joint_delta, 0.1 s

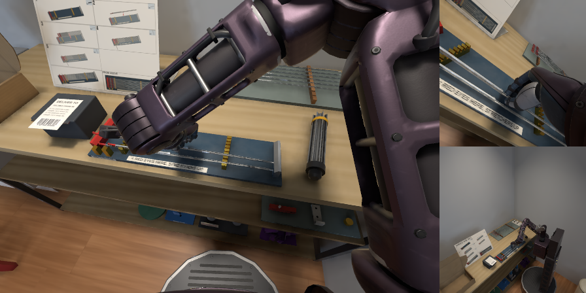R joints 125 -3 -110 118 79 -76 133, 392 112 805, 3 8 -100, 98 -18 2, 1, tips 12 31 104, 20 45 105, 6 46 105, -8 34 52, -18 33 47. Torso joints 432. Base. Head 2 52. Camera 126 2 1147, 62 2 -79, 4 -100 0

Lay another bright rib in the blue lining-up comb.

R497492500493504491496499t501503499i499497500m500499500r500500500l500500500 B500500500
